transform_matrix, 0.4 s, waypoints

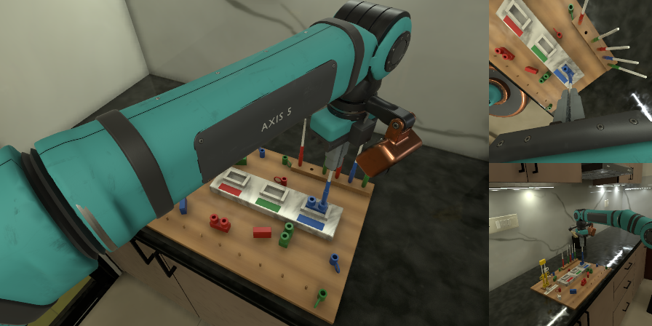R 670 -442 202, 1 1 -100, 72 -70 0, 4. Camera 286 -381 587, 66 19 -72, 22 -97 -6
matrix: 0.695 0.719 0.007 0.670 0.719 -0.695 0.007 -0.442 0.010 0.000 -1.000 0.202; gripper: 0.004

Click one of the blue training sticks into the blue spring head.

matrix: 0.695 0.719 0.006 0.669 0.719 -0.695 0.010 -0.442 0.011 -0.003 -1.000 0.188; gripper: 0.000
